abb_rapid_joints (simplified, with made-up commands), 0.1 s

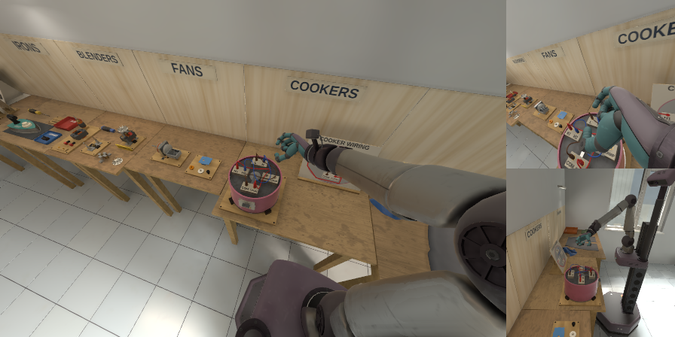R joints -16 9 4 119 -86 -38 124, 433 313 355, -22 78 -59, 95 30 5, 26, tips 16 18 107, 17 75 107, 6 44 74, -10 40 66, -22 39 59. Torso joints 696. Base. Camera 9 188 796, 56 28 -78, 45 -89 0
MoveAbsJ [-15.7,9.2,3.8,119.1,-85.7,-38.3,124.4], v10, fine, tool0;
g_MoveTo 26.0;
Set_thumb [16.3,18.4,106.6];
Set_index [16.7,74.9,107.3];
Set_middle [6.4,44.0,73.9];
Set_ring [-9.7,40.4,66.1];
Set_little [-21.5,39.0,59.2];
Set_torso [696.3];
Set_base [0.0,0.0,0.0];

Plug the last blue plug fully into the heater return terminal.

Stop;
